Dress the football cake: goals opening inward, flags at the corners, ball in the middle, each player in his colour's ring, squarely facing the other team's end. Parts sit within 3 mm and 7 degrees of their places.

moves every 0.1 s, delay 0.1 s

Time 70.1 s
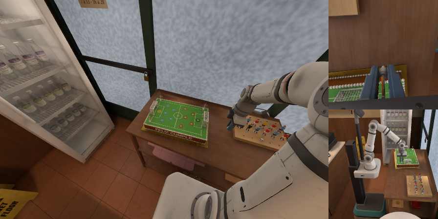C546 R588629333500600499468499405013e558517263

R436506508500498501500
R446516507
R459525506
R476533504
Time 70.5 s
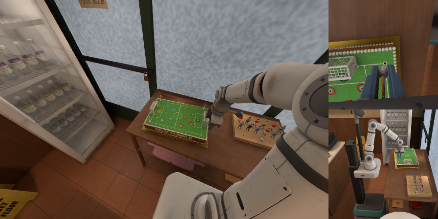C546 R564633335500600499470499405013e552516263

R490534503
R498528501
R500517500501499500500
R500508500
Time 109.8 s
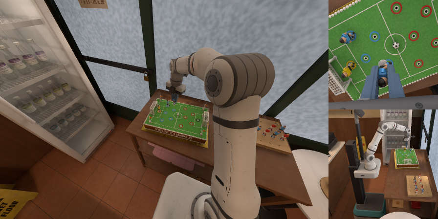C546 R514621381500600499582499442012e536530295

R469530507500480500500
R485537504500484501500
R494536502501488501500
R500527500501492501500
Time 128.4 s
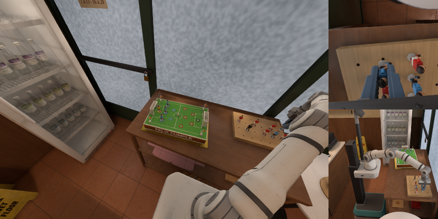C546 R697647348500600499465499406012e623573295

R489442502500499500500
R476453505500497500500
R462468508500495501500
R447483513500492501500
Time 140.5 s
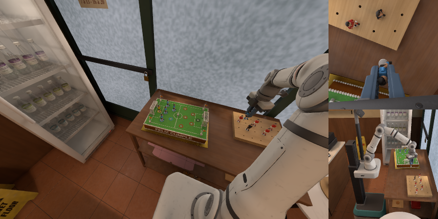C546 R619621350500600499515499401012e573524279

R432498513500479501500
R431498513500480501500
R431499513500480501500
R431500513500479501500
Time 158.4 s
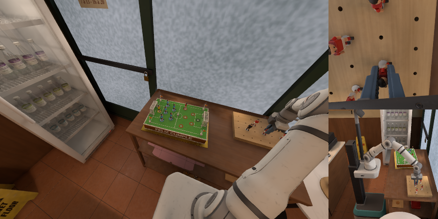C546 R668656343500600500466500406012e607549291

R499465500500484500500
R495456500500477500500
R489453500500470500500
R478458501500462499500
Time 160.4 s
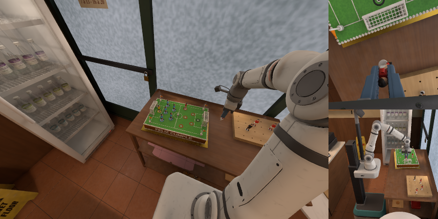C546 R584622349501600501544499590012e558519271

R441501505500447500500
R441504505500447501500
R442507504500448501500
R444513504500450501500
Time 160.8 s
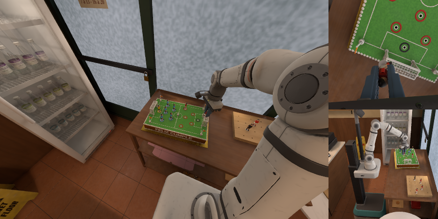C546 R560622351501600500472500596012e551518270

R446518505500453501500
R452523504500459500500
R460526504500466500500
R472526503500474501500
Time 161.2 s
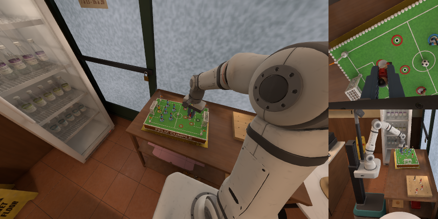C546 R538629353501600499419501558012e545520275

R481523502500480501500
R490517501500488501500
R496511500500493500500
R500506500
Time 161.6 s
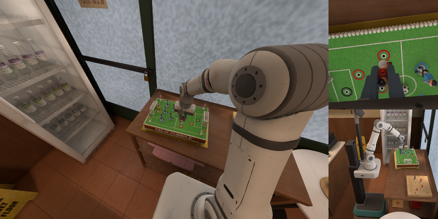C546 R529638353500600499405501531012e541522281

hold
hold
R500499500
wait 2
R500502499
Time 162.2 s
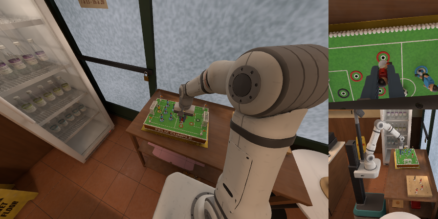C546 R529640354501600499404501529012e541523282

R499506498
R499510498
R500511500
R500512500
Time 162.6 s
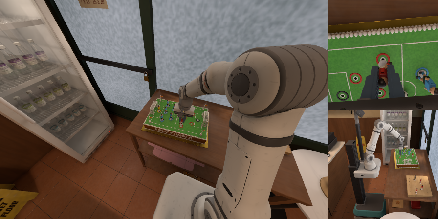C546 R529642353501600499404501529012e541523283

R500511500
R500508499
R500505500
R500503500
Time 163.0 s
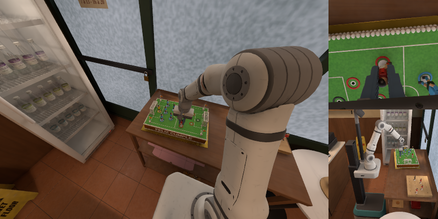C546 R529646353501600499404501529012e541524286

hold
hold
hold
R500500500500500500511
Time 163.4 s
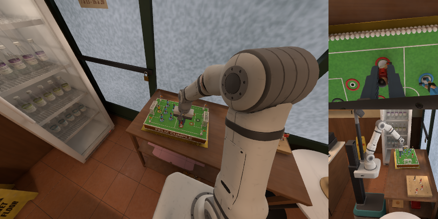C546 R529647353501600499404501529012e540524286

hold
hold
hold
R500496500
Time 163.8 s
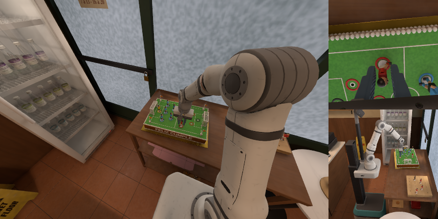C546 R529647353501600499404501529023e540524286

R500490500
R501479500500504500500
R501466499500509500500
R503457499500515501500
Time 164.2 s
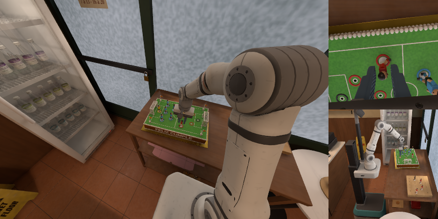C546 R529641353501600499405501532023e541523284

R506455499500521501500
R514466500500529500506
R524481501500537500500
R538497500499544500500
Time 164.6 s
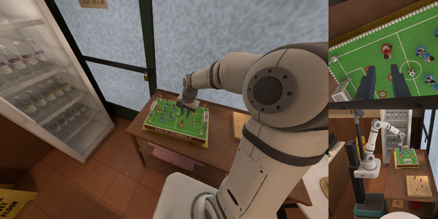C546 R533626353500600500421500562023e544519274

R550507500499550500500
R558513500499553500500
R561513500500554499500
R563512500500554499500
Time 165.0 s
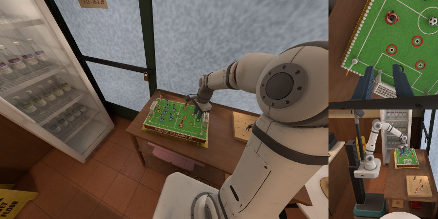C546 R553629353498600499480501598029e549519274

R564510499500554499500
R564509500500554500500
R564508500499554499500
R564507500499554499500
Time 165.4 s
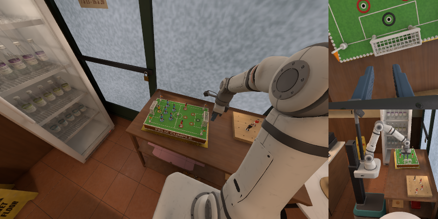C546 R579633353498600500554501584029e557521278

R565506501499554499500
R565505500500554499500
R564505500500554499500
R564505500500554499500
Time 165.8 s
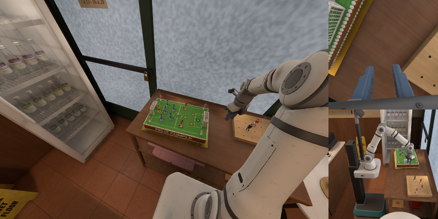C546 R605635353499600500597501524029e568525283

R564505500499554500500
R564505500499554500500
R564505500500554499500
R564505500500554499500
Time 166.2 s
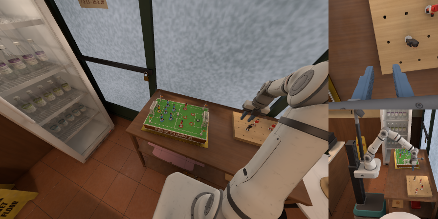C546 R631637353498600500587501450029e581531288

R564505500499554499500
R564505500499552499500
R564505500500550499500
R561506499500546499500
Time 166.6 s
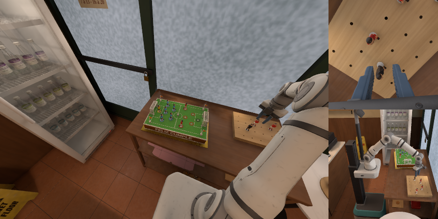C546 R657639352499600499530499405029e596541292

R558508499500540499500
R550509500500532499500
R540509501500525499500
R527509500500517499500
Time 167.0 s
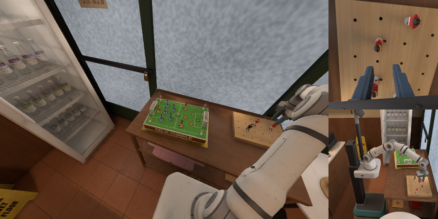C546 R680643352499600499478499403029e610555295

R515509500500510500500
R506506500500505500500
R501503500
hold
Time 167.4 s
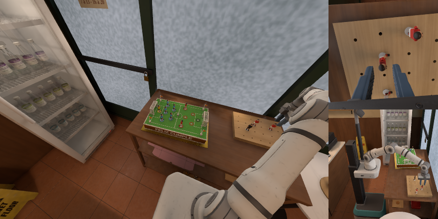C546 R685646352499600499464499407029e615563296

hold
hold
R501507500
R501514500
R501521499
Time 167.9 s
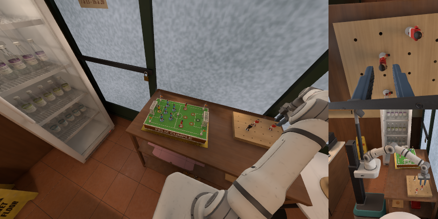C546 R685646352500600499465499406029e615563297

R500522500
R499519500
R500513500500500500480
hold
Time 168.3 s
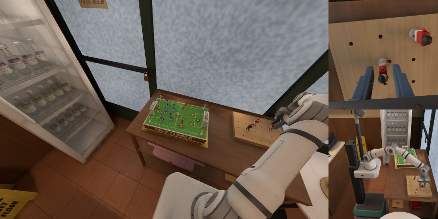C546 R685655352499600499465499406029e617566298

R500501499
hold
R500499500
R500493500500498500500
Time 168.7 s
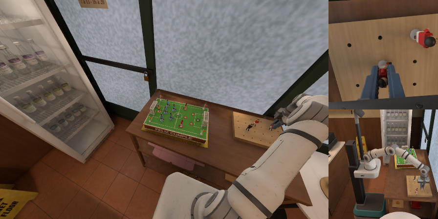C546 R685656352499600499465499406013e617567298

R500485500500495500500
R499471500500490500500
R498460500500484500500
R495453500500477500500
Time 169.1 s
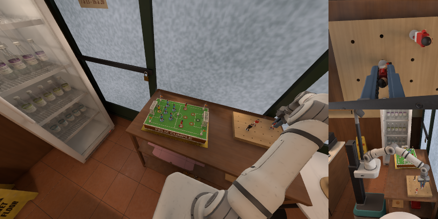C546 R685651352500600499471499404012e616565297

R490453501500470500500
R478464503500463500500
R465478504500456500500
R451490506500451500500
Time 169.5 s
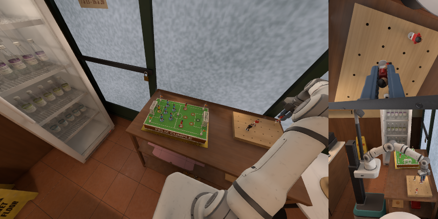C546 R681633353500600499511499401012e611556295

R442496508500449500500
R438498508499448500500
R437498508499447500500
R437497508500447500500
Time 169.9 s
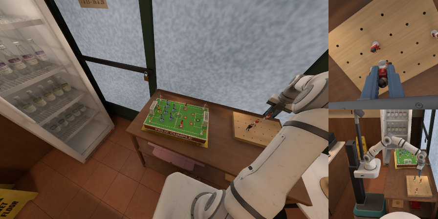C546 R659630356501600499573499432012e597542293

R437496508500447501500
R438494508500447501500
R438494509499447500500
R437494509499447500500
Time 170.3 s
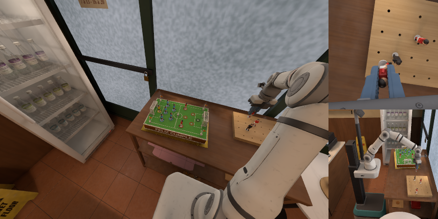C546 R634629359501600500600499500012e583533290

R437494508500447501500
R438493508500448501500
R438493508500448501500
R437494509500447501500
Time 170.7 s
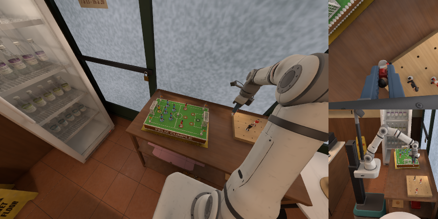C546 R608626363501600500574499567012e570527287

R437495508500447501500
R438495508500447500500
R437495508500448500500
R437498509499448501500
